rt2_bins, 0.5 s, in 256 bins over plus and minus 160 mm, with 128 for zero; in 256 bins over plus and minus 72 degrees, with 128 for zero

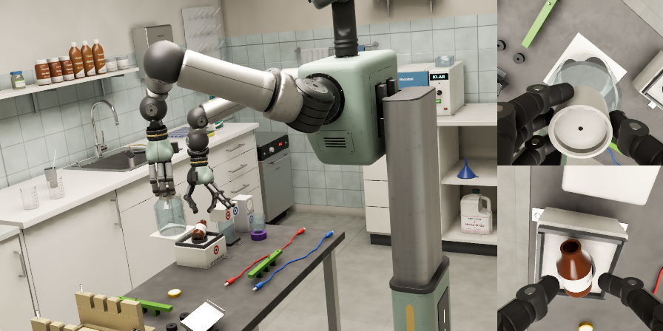R 629 -38 167, -6 17 -98, -96 -27 1, 32, tips 0 -27 145, 23 99 132, 0 23 146, -23 100 131. L 537 250 333, 0 0 -100, 54 -84 0, 42, tips 0 31 144, 23 -14 146, 0 -29 146, -23 -18 147. Base. Camera -561 1554 792, 51 -82 -24, -86 -50 -11

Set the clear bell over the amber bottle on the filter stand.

0 132 126 120 128 128 129 183 128 128 128 128 128 127 128 128 128 128 128 127 128 128 128 128 128 128 201 128 128 128 128 128 128 128 128 128 128 128 128 128 128 128
